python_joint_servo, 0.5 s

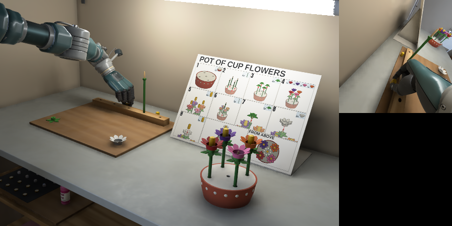R joints 71 22 -88 39 47 -89 137, 686 -323 34, 21 -7 -98, -33 -94 0, 2, tips 15 35 125, 15 60 126, 6 44 66, -10 41 59, -22 41 54. Torso joints 754. Base. Camera -699 -898 543, 90 26 -34, 29 -96 3
arm.servo_j([1.238, 0.386, -1.531, 0.673, 0.814, -1.552, 2.388])
arm.gripper.move(0.002)
arm.move_thumb(0.015, 0.035, 0.125)
arm.move_index(0.015, 0.060, 0.126)
arm.move_middle(0.006, 0.044, 0.066)
arm.move_ring(-0.010, 0.041, 0.059)
arm.move_little(-0.022, 0.041, 0.054)
torso.move(0.754)
base.move(0.000, 0.000, 0.000)

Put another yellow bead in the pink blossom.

arm.servo_j([1.244, 0.397, -1.528, 0.694, 0.814, -1.566, 2.391])
arm.gripper.move(0.000)
arm.move_thumb(0.016, 0.043, 0.122)
arm.move_index(0.017, 0.052, 0.124)
arm.move_little(-0.021, 0.041, 0.054)
